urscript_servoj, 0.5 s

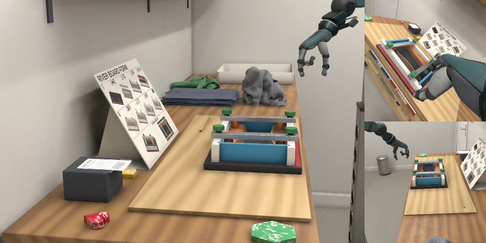R joints 57 -14 129 26 16, 302 -335 233, 16 6 -99, 34 -94 0, 38, tips 15 11 124, 15 83 125, 6 44 74. Torso joints 595. Base. Camera 1992 -430 462, -96 -19 -23, -19 98 -1
servoj([1.0029, -0.2382, 2.2585, 0.4611, 0.2774])
rq_move(155)
set_thumb([0.015, 0.011, 0.124])
set_index([0.015, 0.083, 0.125])
set_middle([0.006, 0.044, 0.074])
set_torso([0.595])
set_base([0.000, 0.000, 0.0000])

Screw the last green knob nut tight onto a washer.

halt
